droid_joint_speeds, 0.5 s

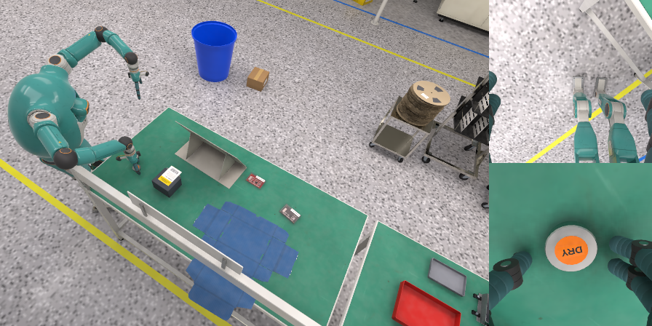R joints 97 88 -98 113 -87 61 124, 437 -338 20, 7 4 -100, -18 98 3, 70, tips 0 -45 146, 12 43 146, -12 43 146. L joints 107 68 -80 105 -77 87 -30, 470 190 150, 0 0 -100, 0 -100 0, 126, tips 0 75 145, 12 -74 147, -12 -74 147. Torso joints 455. Base. Camera 717 -1384 1464, 20 55 -81, 97 -20 10

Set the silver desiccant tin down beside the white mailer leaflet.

[-0.01, 0.00, 0.00, 0.00, -0.01, 0.00, 0.00, 0.44, 0.000, 0.000, 0.000, 0.000, 0.000, 0.000, 0.000, 0.000, 0.000, 0.00, 0.00, 0.00, 0.00, 0.00, 0.00, 0.00, 0.00, 0.000, 0.000, 0.000, 0.000, 0.000, 0.000, 0.000, 0.000, 0.000, 0.000, 0.000, 0.000, 0.000]
